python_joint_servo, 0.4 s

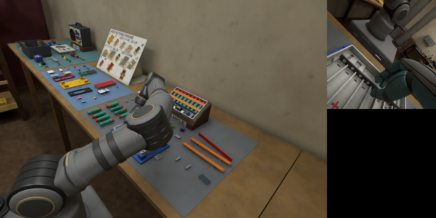R joints -151 -66 -100 86 -33 107 -122, 382 130 35, -5 -2 -100, -100 2 5, 13, tips 13 26 105, 18 52 105, 3 52 105. Torso joints 470. Base. Camera 52 -359 508, 60 61 -52, 73 -68 6
arm.servo_j([-2.639, -1.149, -1.741, 1.493, -0.572, 1.864, -2.135])
arm.gripper.move(0.013)
arm.move_thumb(0.013, 0.026, 0.105)
arm.move_index(0.018, 0.052, 0.105)
arm.move_middle(0.003, 0.052, 0.105)
torso.move(0.470)
base.move(0.000, 0.000, 0.000)

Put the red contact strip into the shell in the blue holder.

arm.servo_j([-2.637, -1.121, -1.712, 1.475, -0.544, 1.900, -2.122])
arm.move_index(0.018, 0.053, 0.105)
